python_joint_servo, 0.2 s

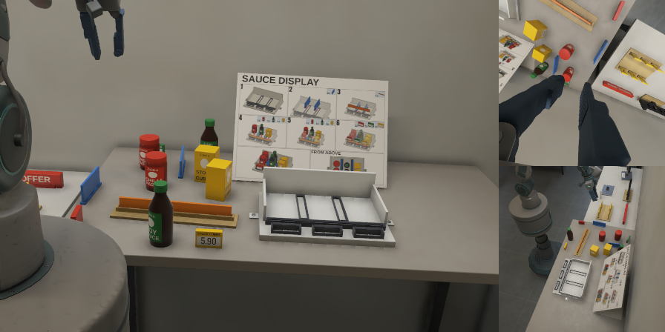R joints 31 15 105 -3 39 -4, 522 -300 362, 28 -21 -94, 42 90 -7, 30. Torso joints 290. Base. Camera -615 10 581, 78 -49 -38, -51 -86 5
arm.servo_j([0.533, 0.257, 1.837, -0.053, 0.689, -0.074])
arm.gripper.move(0.030)
torso.move(0.290)
base.move(0.000, 0.000, 0.000)

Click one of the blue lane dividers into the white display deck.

arm.servo_j([0.462, 0.273, 1.851, -0.121, 0.567, 0.155])
